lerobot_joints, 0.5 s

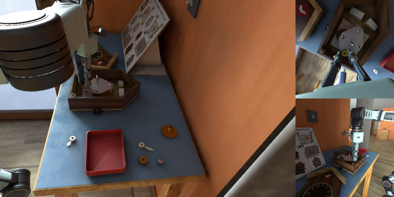R joints 20 81 86 104 -83 84 -133, 454 249 72, 0 -1 -100, 59 -81 1, 22. Torso joints 357. Camera 426 -377 540, 32 68 -66, 94 -32 13
{"j1.pos": 20.1, "j2.pos": 81.3, "j3.pos": 85.8, "j4.pos": 103.6, "j5.pos": -82.6, "j6.pos": 84.3, "j7.pos": -133.2, "grip.pos": 16, "t1.pos": 357.4}

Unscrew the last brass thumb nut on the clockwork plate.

{"j1.pos": 19.9, "j2.pos": 79.3, "j3.pos": 84.1, "j4.pos": 103.6, "j5.pos": -81.1, "j6.pos": 82.4, "j7.pos": -86.2, "grip.pos": 25, "t1.pos": 357.2}
